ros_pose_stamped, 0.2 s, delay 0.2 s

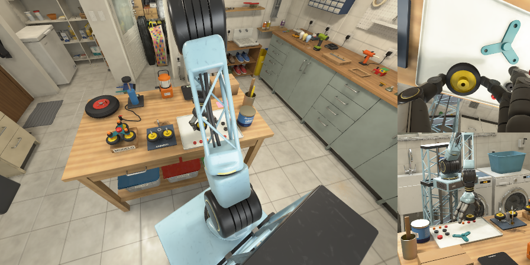R 571 -248 970, 1 0 -100, -8 -100 0, 71, tips 0 -50 176, 30 105 171, 0 45 178, -30 106 171. Camera 4 159 1710, 54 -36 -76, -56 -83 0
pose: {position: {x: 0.5708, y: -0.2475, z: 0.9697}, orientation: {x: -0.999, y: 0.042, z: -0.004, w: 0.000}}
gripper: {position: 0.0713}
thumb: {thumb_x: 0.0000, thumb_y: -0.0495, thumb_z: 0.1756}
index: {index_x: 0.0303, index_y: 0.1046, index_z: 0.1713}
middle: {middle_x: 0.0000, middle_y: 0.0451, middle_z: 0.1778}
ring: {ring_x: -0.0303, ring_y: 0.1057, ring_z: 0.1711}

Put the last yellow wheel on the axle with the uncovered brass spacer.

pose: {position: {x: 0.6091, y: -0.1995, z: 1.0342}, orientation: {x: -0.999, y: 0.041, z: -0.002, w: 0.000}}
gripper: {position: 0.0568}
thumb: {thumb_x: 0.0000, thumb_y: -0.0331, thumb_z: 0.1736}
index: {index_x: 0.0303, index_y: 0.0955, index_z: 0.1764}
middle: {middle_x: 0.0000, middle_y: 0.0221, middle_z: 0.1731}
ring: {ring_x: -0.0303, ring_y: 0.0963, ring_z: 0.1758}
